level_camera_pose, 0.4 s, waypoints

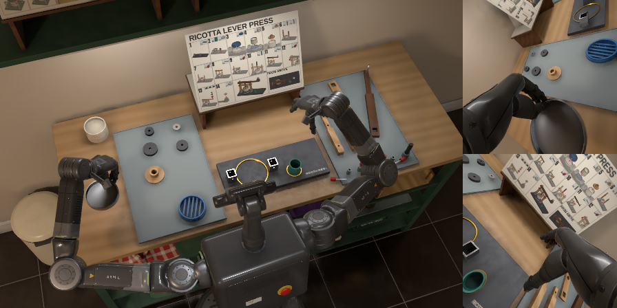R 274 1526 1059, 0 100 0, -57 0 82, 96, tips 15 -12 123, 21 106 124, 4 106 125, -13 107 122, -28 104 102. L -390 1544 818, -2 100 -7, -52 -7 -85, 0, tips 15 -41 124, 23 -52 125, 6 -51 125, -10 -41 57, -22 -41 52. Base. Camera 1708, 1 86 51, 100 -1 0
R568882515500600500443500582096t500500500i500500500m500500500r500500500l500500500 L403886455498600493448493415000t500500500i500500500m500500500r500500500l500500500 B500500500

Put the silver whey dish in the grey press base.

R569882515500600500443500582096 L426884466495599488447487416000t506460476i495521489m498520487l500499499
